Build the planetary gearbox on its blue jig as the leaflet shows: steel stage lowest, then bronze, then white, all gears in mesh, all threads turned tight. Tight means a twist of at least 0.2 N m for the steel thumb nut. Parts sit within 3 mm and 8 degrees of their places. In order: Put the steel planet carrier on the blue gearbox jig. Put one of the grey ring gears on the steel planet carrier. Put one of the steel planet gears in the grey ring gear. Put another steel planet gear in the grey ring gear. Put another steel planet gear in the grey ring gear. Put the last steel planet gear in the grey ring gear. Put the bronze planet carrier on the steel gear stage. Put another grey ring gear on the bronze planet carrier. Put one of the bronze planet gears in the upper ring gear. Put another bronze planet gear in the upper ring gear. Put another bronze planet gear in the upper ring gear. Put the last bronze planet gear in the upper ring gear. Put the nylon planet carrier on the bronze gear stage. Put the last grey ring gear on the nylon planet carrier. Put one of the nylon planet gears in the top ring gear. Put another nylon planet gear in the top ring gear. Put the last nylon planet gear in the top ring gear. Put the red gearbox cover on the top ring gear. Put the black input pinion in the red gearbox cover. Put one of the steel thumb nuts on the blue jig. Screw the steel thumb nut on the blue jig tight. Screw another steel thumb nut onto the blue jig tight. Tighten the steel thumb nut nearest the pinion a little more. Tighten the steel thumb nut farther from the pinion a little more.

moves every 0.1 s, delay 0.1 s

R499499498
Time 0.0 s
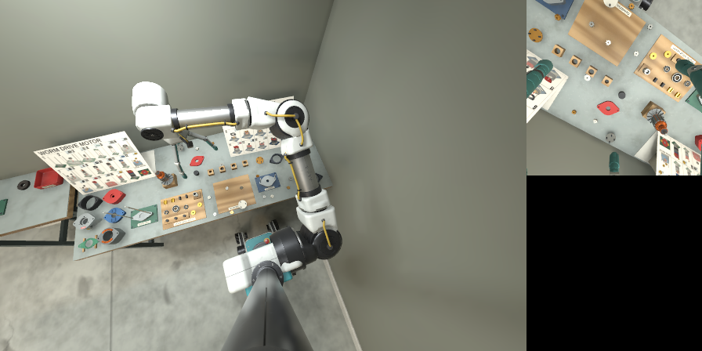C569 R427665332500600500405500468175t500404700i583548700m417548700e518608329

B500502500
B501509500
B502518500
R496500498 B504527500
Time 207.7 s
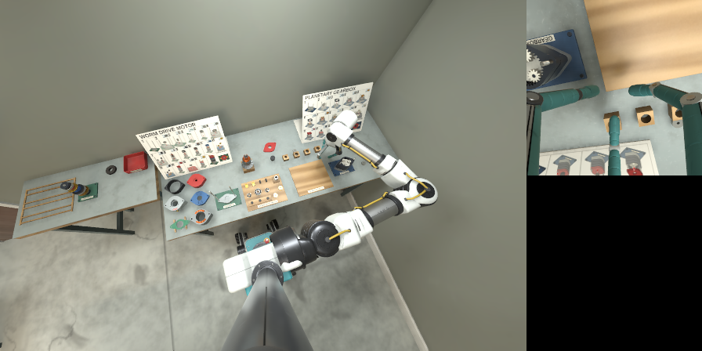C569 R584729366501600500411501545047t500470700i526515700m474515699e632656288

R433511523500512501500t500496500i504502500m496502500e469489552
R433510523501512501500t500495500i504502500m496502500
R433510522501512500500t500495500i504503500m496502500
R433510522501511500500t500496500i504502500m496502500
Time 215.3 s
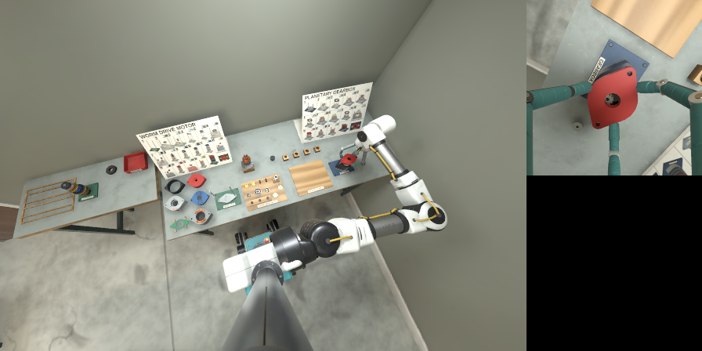C569 R621727358500600500473500596065t500460699i533519699m467519699e638661267

R499505499
R499506499
R499509499500500500500
R499513499
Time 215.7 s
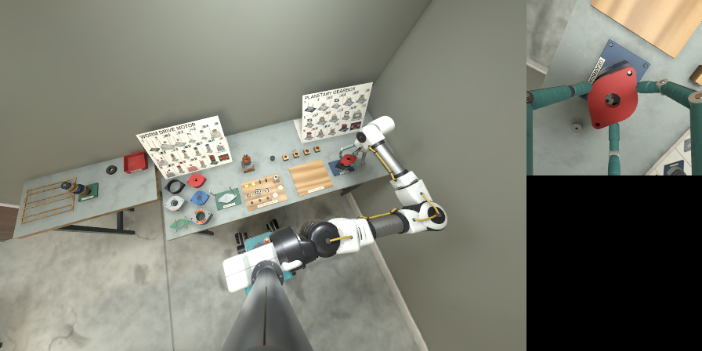C569 R620729358500600500473500596065t500460699i533519699m467519699e638661267

R499514499
R500513499
hold
R499503499t500514498i486488497m514488497
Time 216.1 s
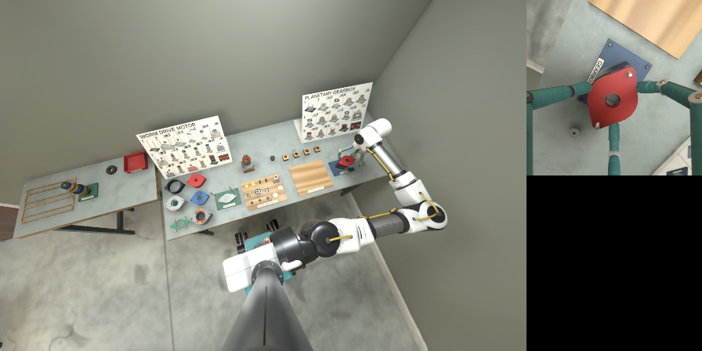C569 R620733358500600500473500596065t500460699i533519699m467519699e638661267

R499500499t500505499i495496499m505496499
Rt500499500i500501500m499500500
Rt500499500i501501500m499501500
Rt500499500i502501500m498501500
Rt500498500i502501500m498501500
Rt500495500i505503500m494503500
Rt500495500m495503500
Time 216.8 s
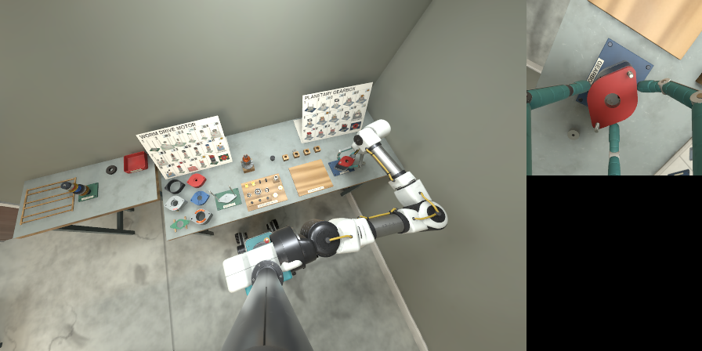C569 R621734358500600500473500596071t500457699i536521699m464520699e638661267

Rt500498500
hold
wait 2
R496492499
R491485499t500502500i499499500m501499500
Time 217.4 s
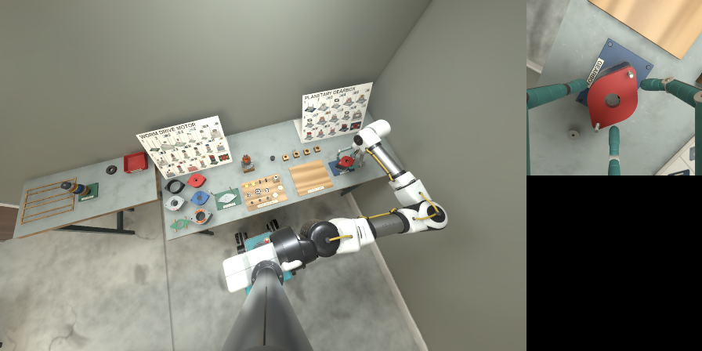C569 R621735358500600500473500596080t500453699i540523699m460523699e638661267

R481481501t500505500i494496500m506497500
R471482502t500502500i498499500m502499500e497500512
R458488503500499500500t500503500i496498500m504498500e497498517
R447493504t500509499i490494499m510494499e494498523
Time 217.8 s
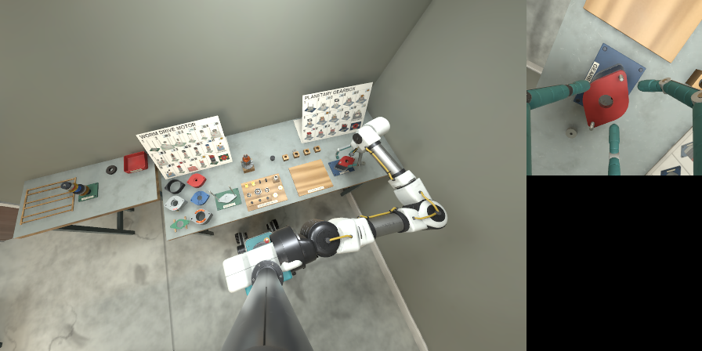C569 R616730359500600500473500596072t500457699i536521699m463521699e638660269

R438499505500498500500t500501500i498499500m502499500
R432502506t500506499i492495499m508495499
R428505506500498500500t500499501i503502501m497502501
R427505507t500502501i501500501m500500501
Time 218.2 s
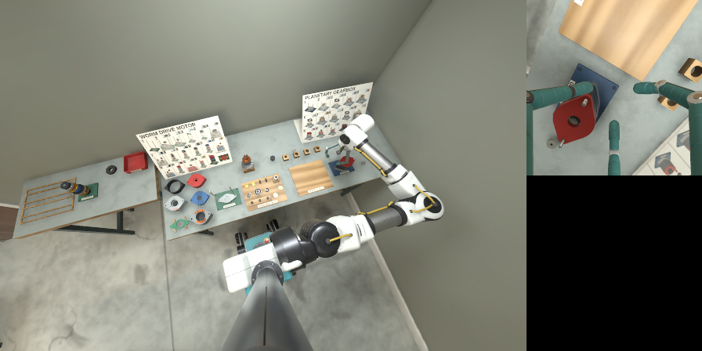C569 R599729361500600500471500596061t500461699i531518699m468518699e636659276

R426506506500498501500t500500501
R426506506500498501500t500502500i498499500m502499500
R426506506t500503499i495498499m504498499
R426506506500498500500t500508499i489494498m510494498e473490550
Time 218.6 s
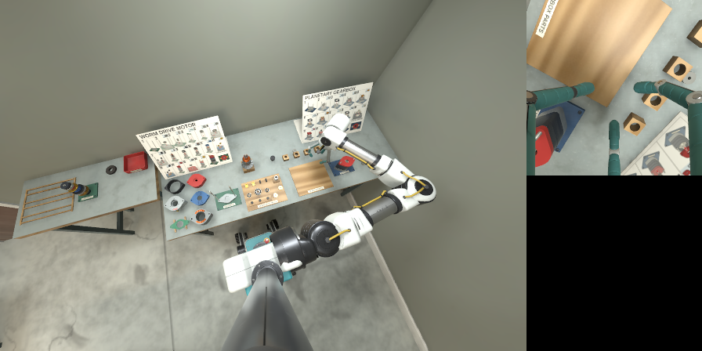C569 R576731363500600500469500595060t500463700i532518700m469518700e631656290

R426506507t500503500i498499500m502499500
R427506507500498500500t500504500i495497500m505497500
R427505507500498501500t500500501i502501501m498501501
R427506506500498501500t500503500i496497500m504498500
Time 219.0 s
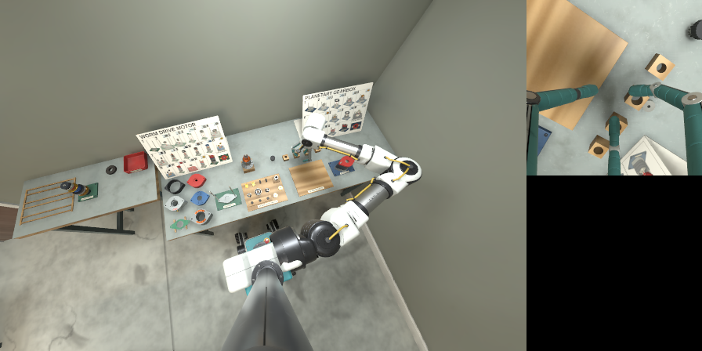C569 R553733366501600500468500595047t500469699i525515699m474515699e622653307

R426506506t500509498i489494497m511494497e455495546
R427507506501498501500t500503500i499499500m501499500e453494543
R435507505t500504500i497498500m503498500
R445508504t500497501i506503502m495503502
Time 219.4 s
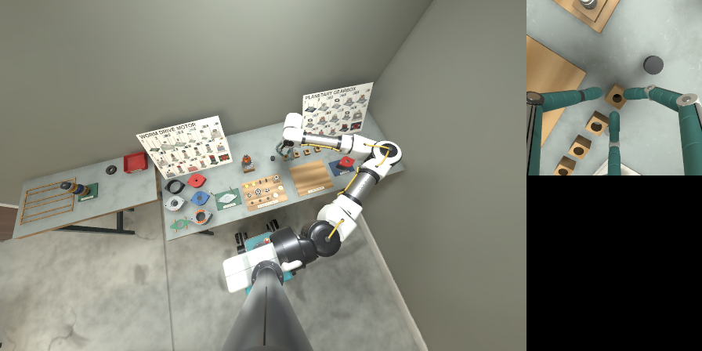C570 R530736368500600500466500594030t500476698i517510697m482510697e608651322

R461510502500499500500m497502501
R475510501
R487508500
hold
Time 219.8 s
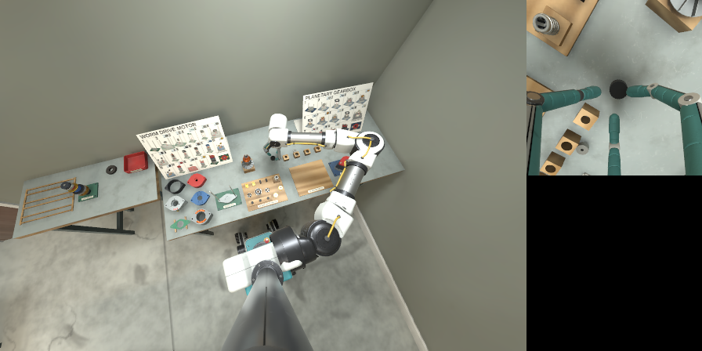C570 R516740370501600500464500593040t500473699i523513699m477513699e597651331

hold
R499499499
hold
hold
R500507499
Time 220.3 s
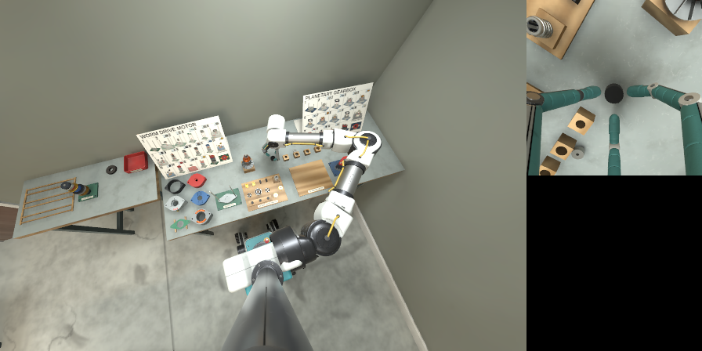C570 R514741370500600500464500593041t500473699i523513699m477513699e596651332

R500514499
R500519499
R499517499
R499511499
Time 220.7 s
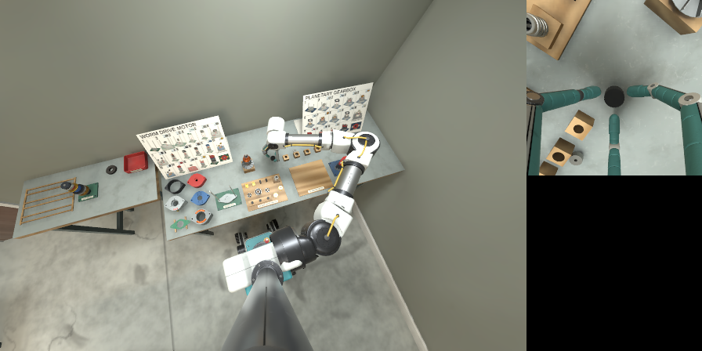C570 R514745370500600500464500593041t500473699i523513699m477513699e595653332

hold
hold
Rt500502500i498499500m502499500
Rt500504500i496498500m504498500
Ri496498500
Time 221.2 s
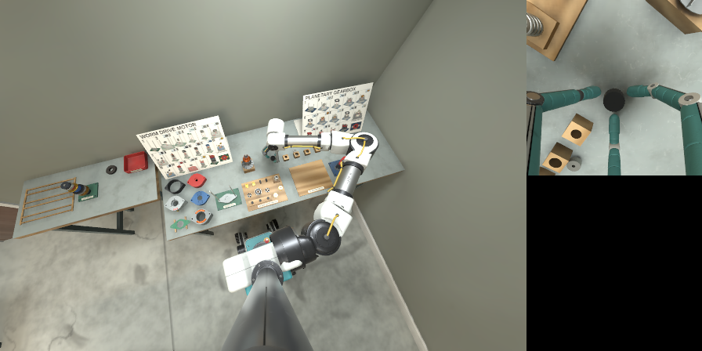C570 R514748370500600500464500593041t500473699i523513699m477513699e595655332

Rt500504500i496498500m504498500
Rt500504500i496498500m504498500
Ri496498500m504498500
Rt500504500i496498500m504498500
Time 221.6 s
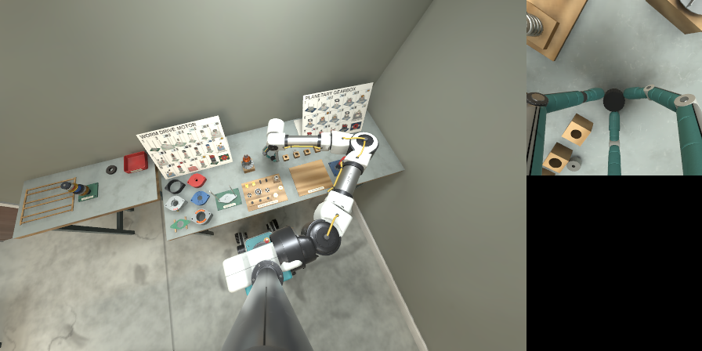C570 R514748370500600500464500593029t500479699i518510699m482511699e595655332

Rt500500501i498499499m501499499
Rt500504499i493496498m506496498
Rt500506498i491495497m509495497
Rt500508497i491495497m510495497
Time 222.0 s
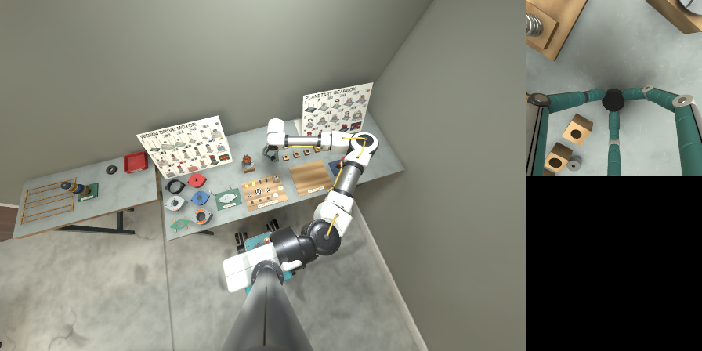C570 R514747370500600500464500593027t500480700i517510699m483510699e595654332

Rt500507498i491495497
hold
Ri491494497
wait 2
R503494498t500508498i488493496m512493496
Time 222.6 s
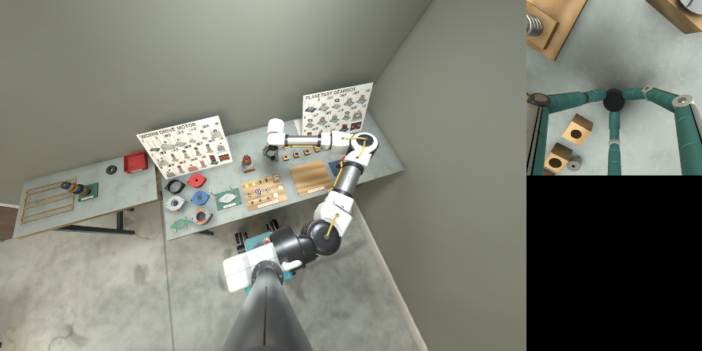C570 R514748370500600500464500593025t500481699i516509699m484510699e595655332

R508488497i487493496
R521482496500501500500t500509498
R534479495e530492479
R550479493500502500500e540493470
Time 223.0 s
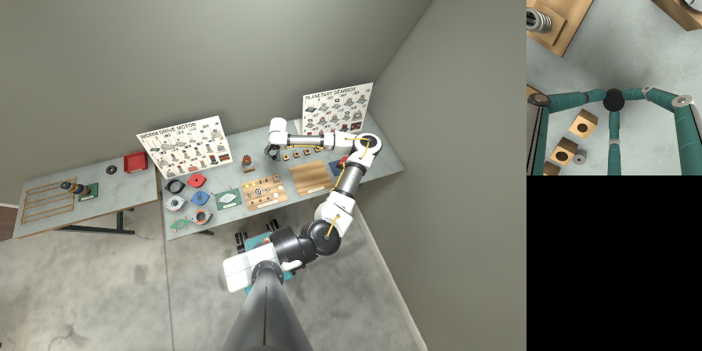C570 R517745370500600500464500593025t500481699i516509699m484510699e597654330

R560478491500502500500e546495462
R567479490500503500500e551499454
R570479491500503500500
R570480490500503500500
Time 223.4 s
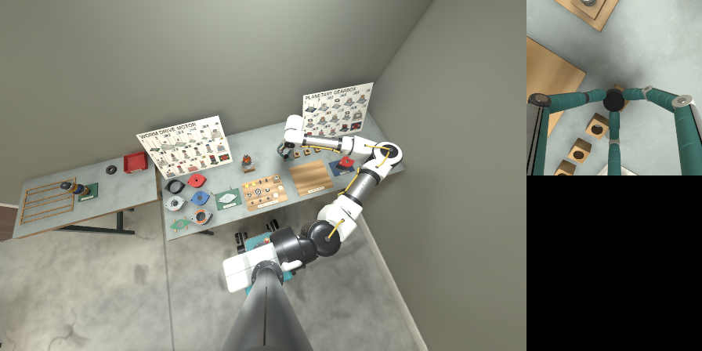C570 R534738368500600500467500594024t500481699i516509699m484510699e611652319

R570480490500503500500
R570480490500503500500
R571480490500503499500
R571480491500503499500
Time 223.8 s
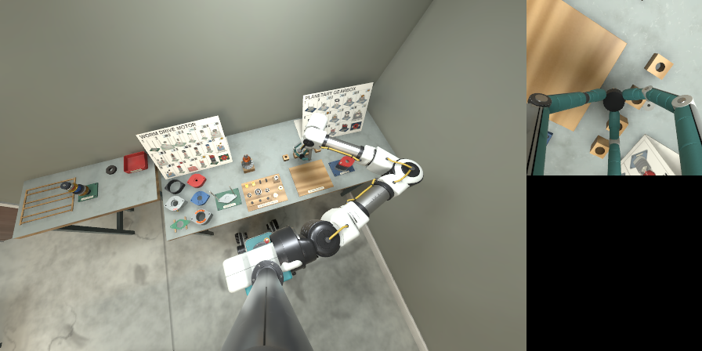C569 R559732365499600500470499595024t500481699i516509699m484510699e624653303

R570480491499503499500
R570480491499503500500
R571480490499503500500
R571479490500503499500e514510459
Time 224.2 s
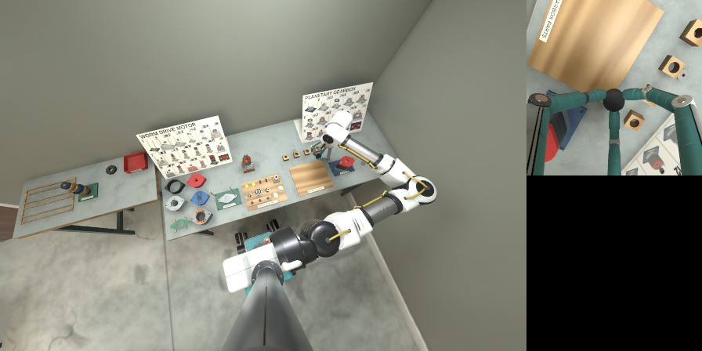C569 R581726362499600500473500596024t500481699i516509699m484510699e632656288

R570480490500503499500e511511463
R567482490500503499500t500509497i488492495e508512468
R563486491
R555492491500502500500
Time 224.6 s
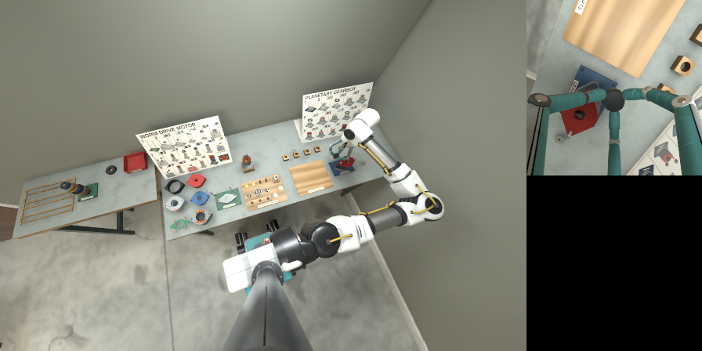C569 R603720360499600500476500597024t500481699i516509699m484510699e637659275

R546498493
R535505495500502499500
R525510496
R515514497
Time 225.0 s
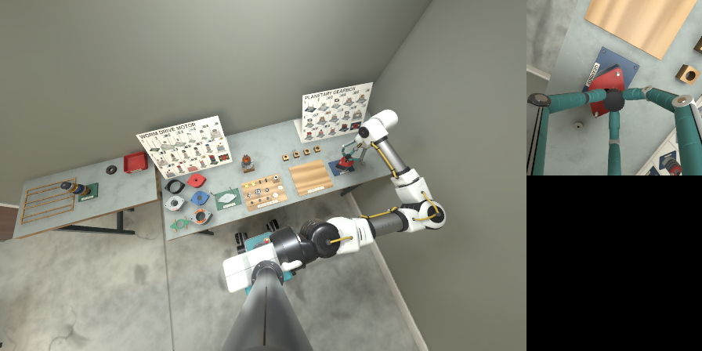C569 R617720358498600500478500598024t500481699i516509699m484510699e638661269

R507515497
R503512498
hold
hold
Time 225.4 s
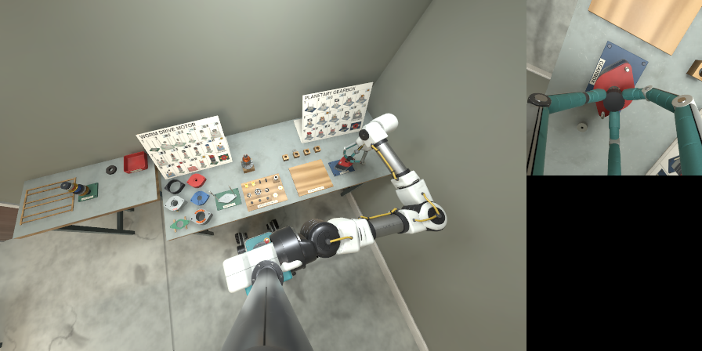C569 R621725358499600500479500598024t500481699i516509699m484510699e638661267

hold
hold
R498500498
R498503498
R498505498
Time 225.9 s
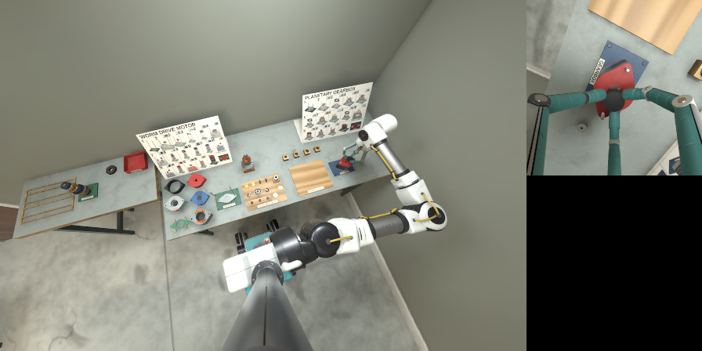C569 R621726358499600500479500598024t500481699i516509699m484510699e638661267

R499506499
R499507499
R499507499
R499507499
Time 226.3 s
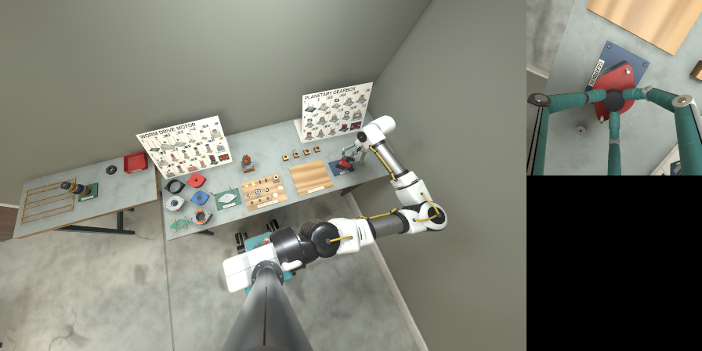C569 R621728358499600500479500598024t500481699i516509699m484510699e638661267

R499507499
R500507499
Rt500507498i491494497m509496497
Rt500502499i497498499m503499499
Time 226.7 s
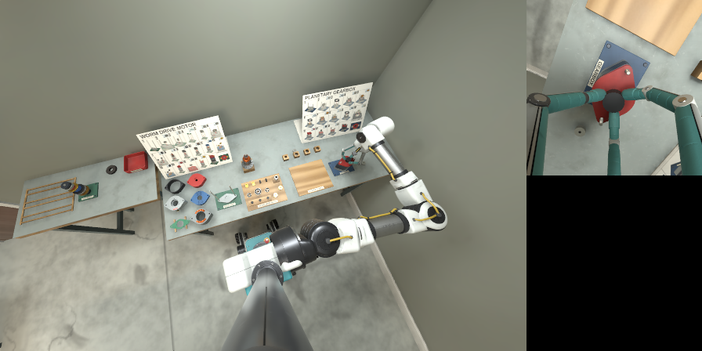C569 R621729358500600500479500598024t500481699i516509698m484509699e638661267

Rt500499500i501500500m499500500
Rt500499500i501501500m499501500
R499501498t500499500i501501500m498501500
Rt500498500i502501500m498502500
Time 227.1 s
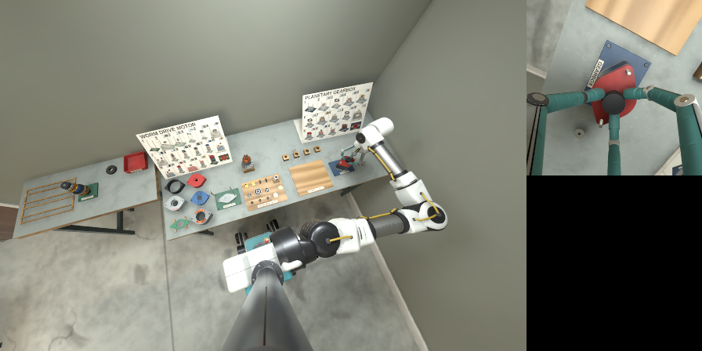C569 R621731358499600500479500598028t500479699i518510699m483510699e638661267

Rt500498500i502501500m498501500
Ri503501500m498501500
Rt500499500m498501500
Rt500499501
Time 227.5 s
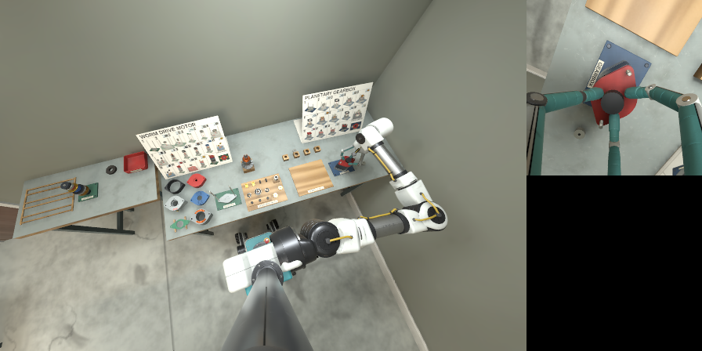C569 R621731358499600500479500598033t500477699i520511699m480511699e638661267

Rt500499501i501501501m499501501
hold
Rt500499500
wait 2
R499494498
R499490497t500503500i497498500m503498500
R499490497t500505500i495497500m505497500
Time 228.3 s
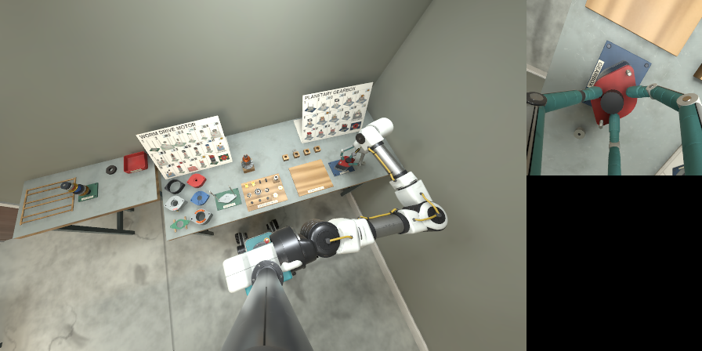C569 R621731357499600500479500598037t500475700i522512700m479513700e638661267

Rt500505500i495497500
Rt500505500i495497500m505497500
Rt500501500i499499500m505497500
Rt500503499i495497498m504497498
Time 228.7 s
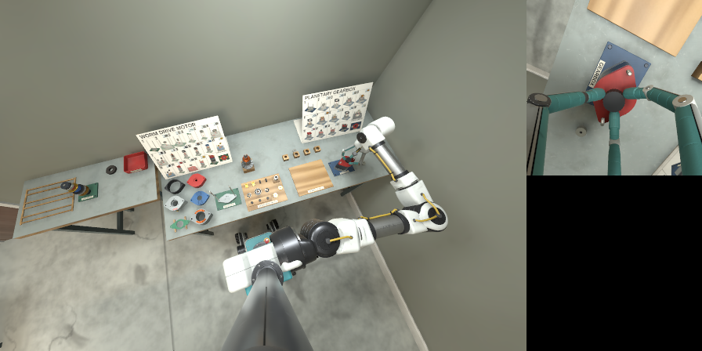C569 R621729357500600500479500598027t500480700i517510700m483510700e638661266

Rt500507497i490494496m509494496
Rt500509497i488494496m510494496
hold
Ri490494496
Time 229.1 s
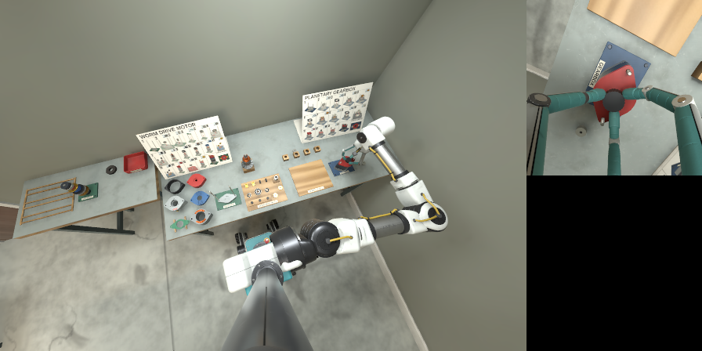C569 R621729357499600500479500598025t500481699i516509700m484509699e638661266

hold
hold
R500498500498501502500
R501498501495501503500
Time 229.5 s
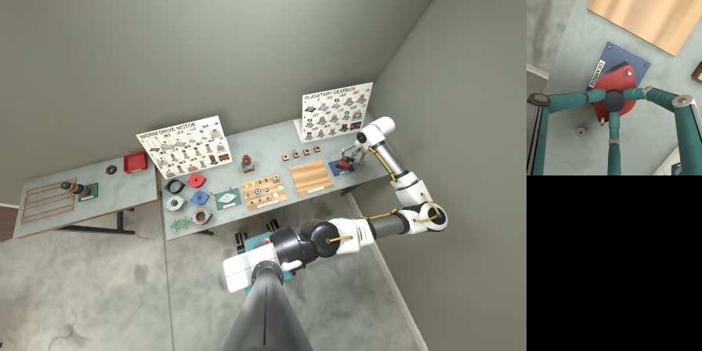C569 R621729357499600500479500598025t500481699i516510699m484509700e638661266

R501498501495494503500
R500499501497488502500t500508498i489493496m511494496e497501510
R499499499499495501500
R499499499500507500500t500509498
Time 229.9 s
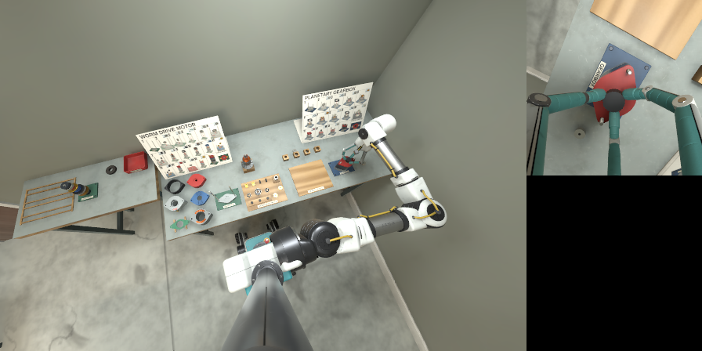C569 R621729357497600495474504597025t500481699i516509699m484509699e638660269

R499499498500518500500
R500499498500523500500i488492496m512493496
R500499498500523500500t500509497
R500500498500519500500
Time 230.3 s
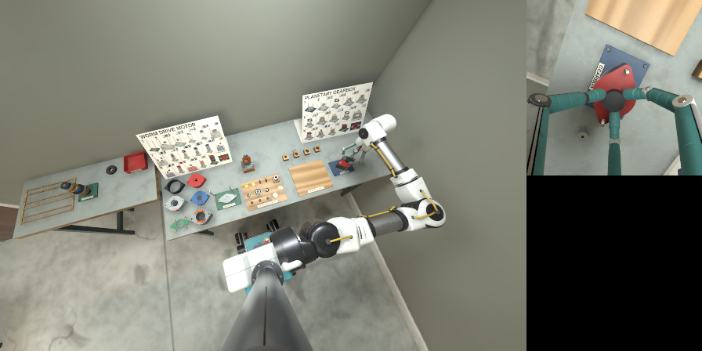C569 R621729357496600495486504599024t500481699i516509699m484509699e638661269

R499500499500506500500t500510497
R499500499500492500500
R499499499500482500500i486492495m513492495
R499499499500477500500i486491495
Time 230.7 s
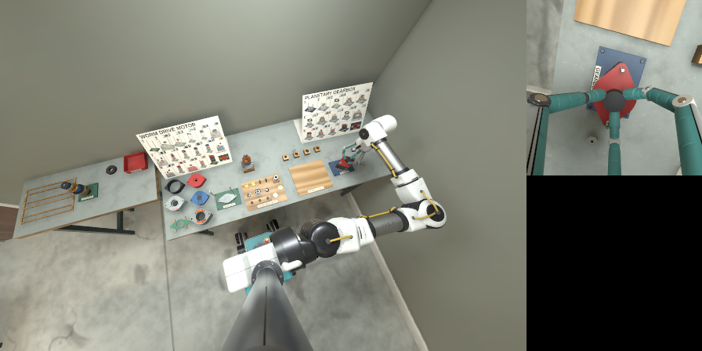C569 R621730357495600496497504600024t500481699i516509699m485509699e638661269

R499499499500476500500t500510497e498503504
R499500499500479500500
R499500499500491500500
R499500499500504500500
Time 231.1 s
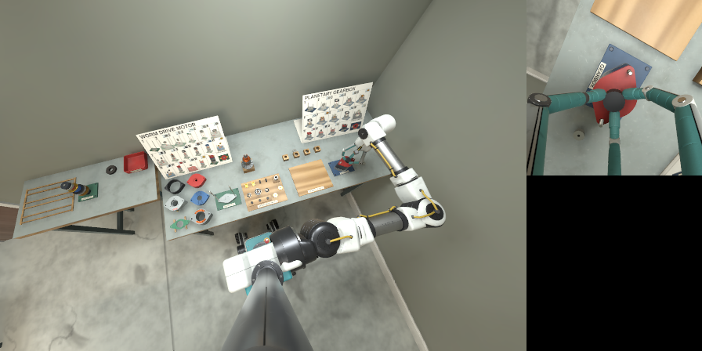C569 R621730357496600494473504596024t500481699i516509699m485509699e637661270

R499501498500513500500
R499502498501515500500
R499502498501509500500
R499501498500501500500t500508498i489493497m510494497
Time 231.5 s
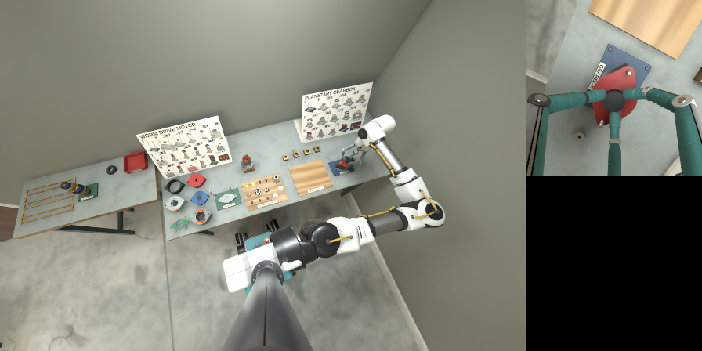C569 R621731357496600495480504598024t500481699i516509699m485509699e638661269

Rt500503499i496498499m503498499
R499499499t500499500i501500500m499500500
Rt500498500i501500500m499501500
Rt500498500i502501500m499501500
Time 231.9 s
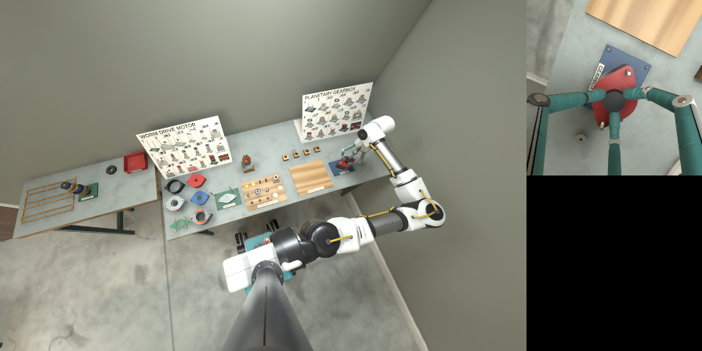C569 R621731357496600495481504598026t500480699i517510700m484510700e638661269

Rt500498500i502501500m498501500
Rt500497500i503502500m497501500
Rt500498500
hold
Rm499501500
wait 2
R501490499
R504483500501499500500
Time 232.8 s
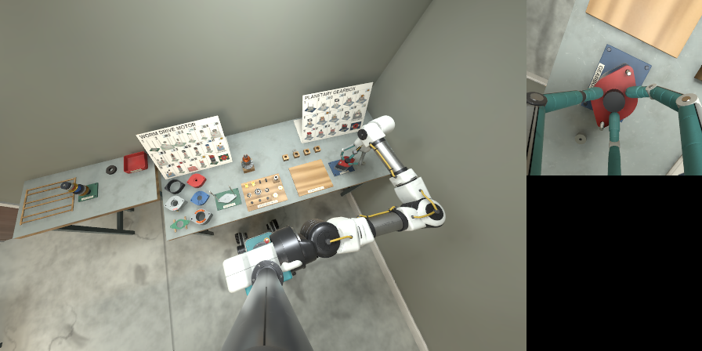C569 R621731357496600495481504598035t500476699i521512700m480512699e638661269

R510478501501499499500m499501500
R517479502501498499500
R526485503501498499500t500499500m499500500
R534492504501497499500m499500500
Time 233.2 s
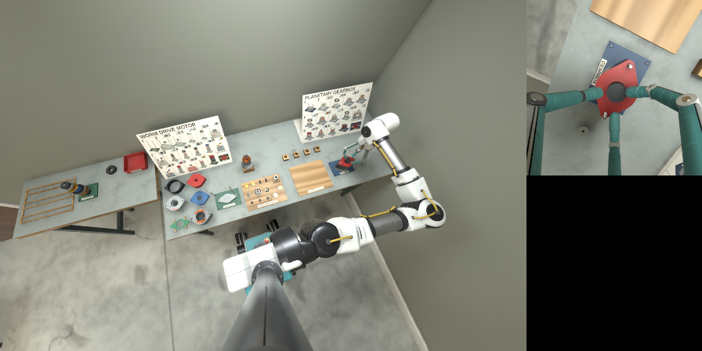C569 R623726358496600495480504598035t500476699i521512700m479513700e638661269

R543502505502497499500
R549509505502496498500i501500500
R551516505502496498500e498502504
R550522505502496498500
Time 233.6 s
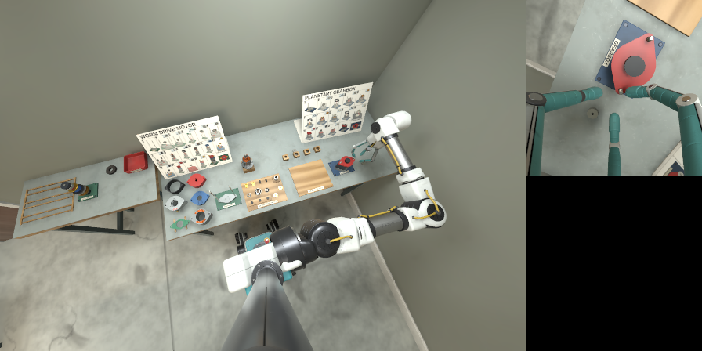C569 R636726360497600497477502597036t500475699i521512700m479513700e638660269

R544526504502497498500
R536529503502497498500
R526531502502497498500
R517532501502497498500
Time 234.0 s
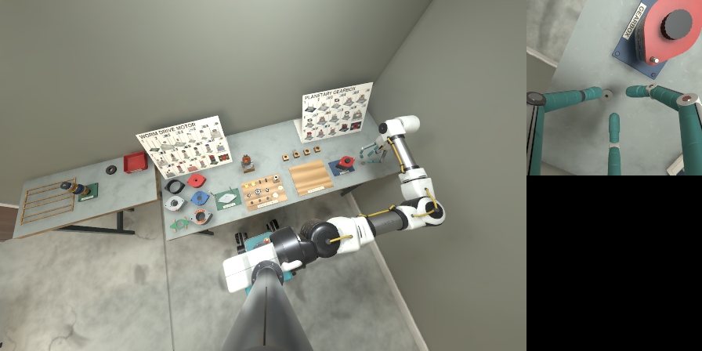C569 R651734362498600498473501596037t500475699i522512700m478513700e637660271

R510529500
R504524499
R501514498
hold
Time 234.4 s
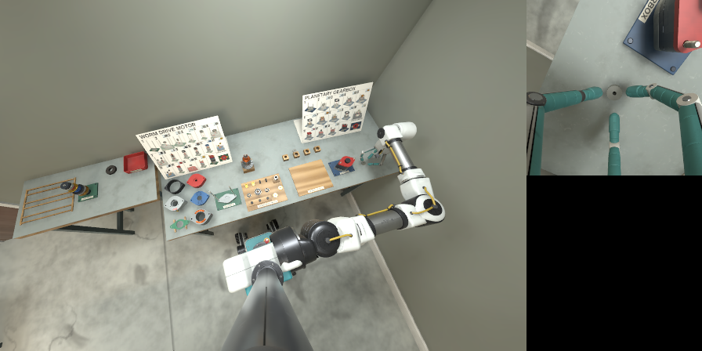C569 R655744362500600499470500596037t500475699i522512700m478513700e637660272

R499501499
hold
hold
hold
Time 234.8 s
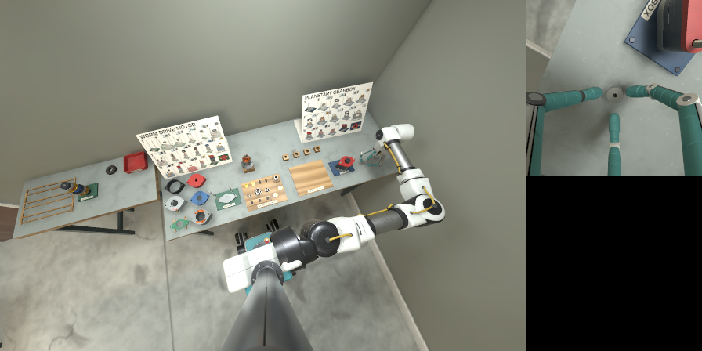C569 R656746362500600500470500595037t500475699i522512700m478513700e637660272

R498506499500499500500
R498513499
R499518499
R499516500501499500500
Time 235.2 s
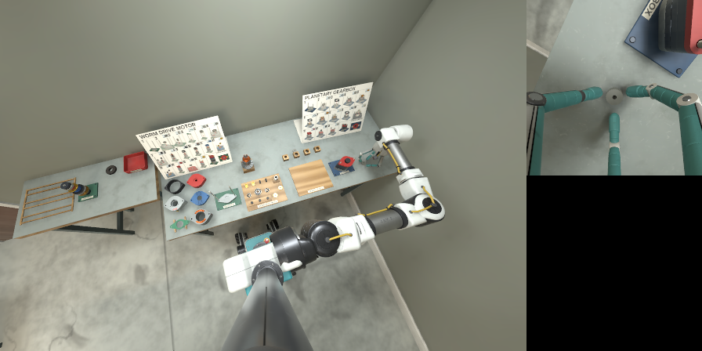C569 R655748363500600500470500595037t500475699i522512700m478513700e637660272

R499510499
hold
R499501498500500500500
Rt500502501i496498500m503498500
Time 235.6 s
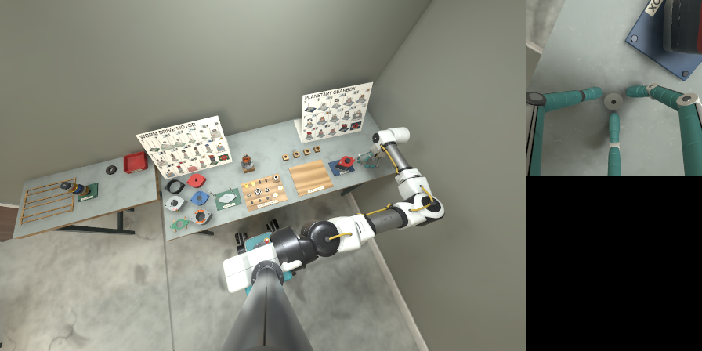C569 R655752363500600500469500595037t500475699i522512700m478513700e637660273

Rt500504501i495497500m504497500
Rt500505500i495497500m504497500
Rt500506500i495497500m504497500
Rt500506500i495497500m505498500
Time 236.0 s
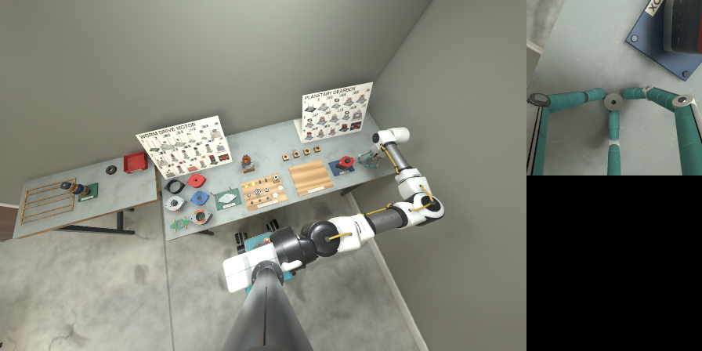C569 R655752363500600500469500595027t500480700i517509700m482510700e637660273

Rt500505500i495497500m505498500
Rt500503499i496498499m503499499
Rt500506497i491495496m507495497
Rt500507497i489494495m509494496
